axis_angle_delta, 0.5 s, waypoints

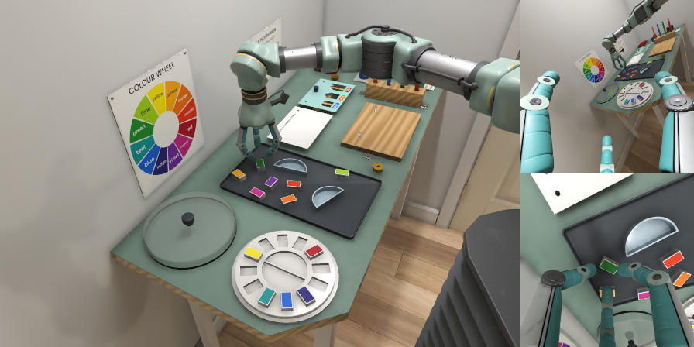R 511 -553 863, -1 0 -100, -13 99 0, 37, tips 0 -26 146, 23 13 146, -23 13 147. L 425 106 1051, 23 -97 -7, -97 -22 -4, 142, tips 0 82 147, 71 -41 147, -71 -41 147. Base. Camera 476 229 1460, 4 -75 -66, -100 0 -6

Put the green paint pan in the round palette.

right position: 0.0 0.1 -3.8; rotation: -0.06 -0.91 -0.42 0.8; gripper: 2.1; thumb: 0.0 0.9 0.0; index: -0.6 -0.4 0.0; middle: 0.5 -0.3 -0.1
left position: 0.0 0.0 0.0; rotation: 0.22 0.97 -0.02 0.1
base: 0.0 0.0 0.0
